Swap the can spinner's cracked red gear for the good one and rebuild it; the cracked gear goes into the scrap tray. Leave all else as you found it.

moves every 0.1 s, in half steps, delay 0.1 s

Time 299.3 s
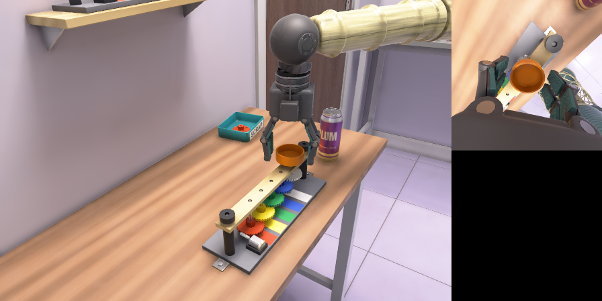C530 R528591406500600500596500473075e642537445

R513440512500504500500e517482495
R525442531500508500500e533484497
R542454550500514500500e553492503
R555470562500520500500e566502508
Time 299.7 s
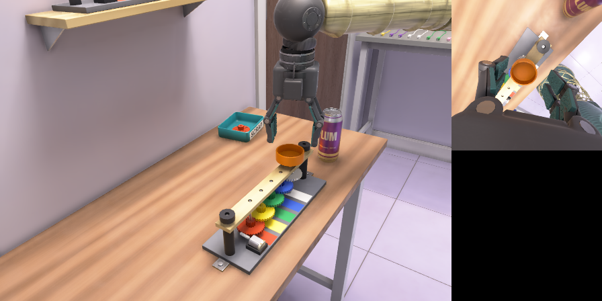C530 R532579411500600500595500469075e649534444

R560484571500522500500e573510510
R561492572500522500500e572512508
R560498571500522500500e569516507
R562502568499522498500e567518506
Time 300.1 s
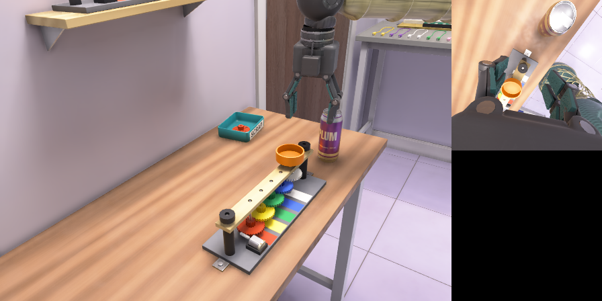C530 R545576426499600500589500454075e665537446

R560508569501520497500e564520505
R554510565502518499500e557520503
R540514546502514499500
R524516527500510500500
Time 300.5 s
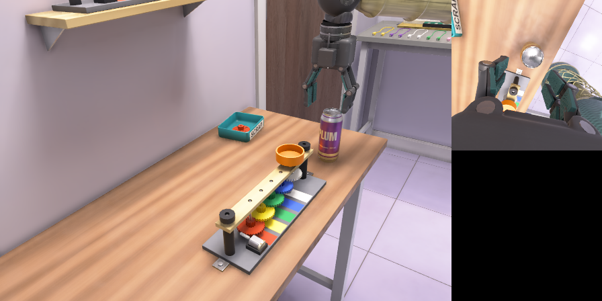C530 R558577440500600500581500442075e677541447

R508510510
hold
hold
R499522498502500499497
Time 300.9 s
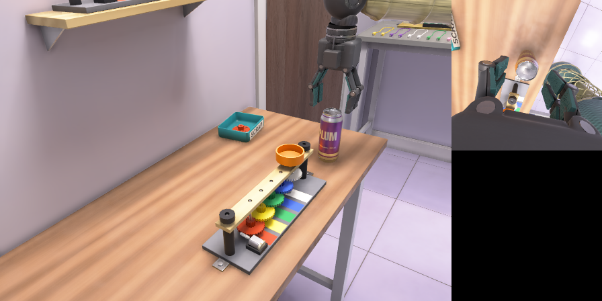C530 R560579442500600500579500439075e679542447

R500544500
R500554500e503524507
R500550500e501524508
R497540499e502516506
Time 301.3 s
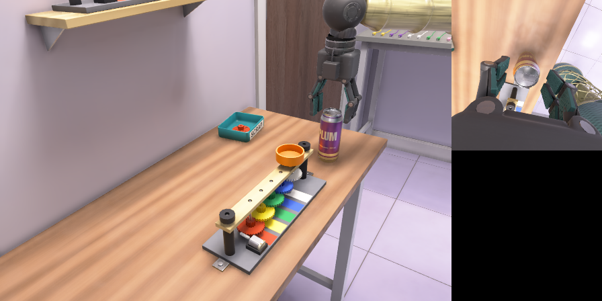C530 R560589443500600500579500439072e680546448

R499526498e503510503
R499512498
hold
hold
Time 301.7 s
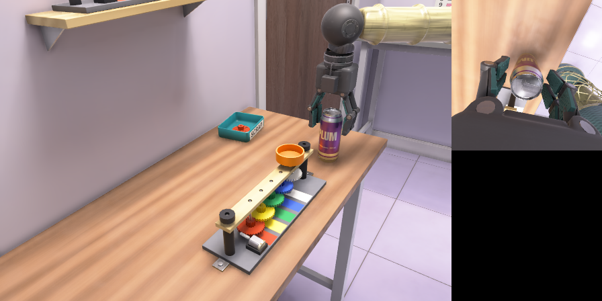C530 R560593443500600500579500439072e680547449

R499500498500500500475
R500500500
hold
hold
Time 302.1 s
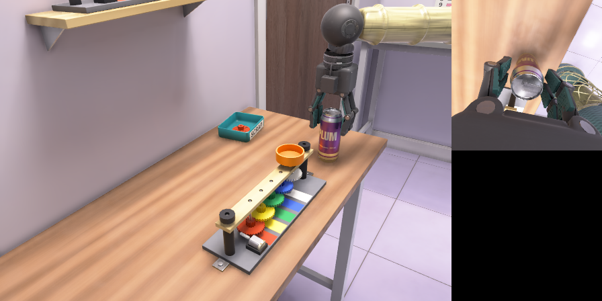C530 R560593443500600500579500439050e680547449

hold
hold
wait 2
R499488498
R499472498
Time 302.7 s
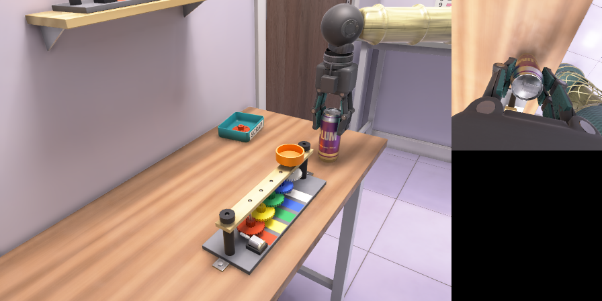C530 R560593443500600500579500439049e680547449

R499444496
R497420493e488472492
R490404487e480462488
R484404481e473458487
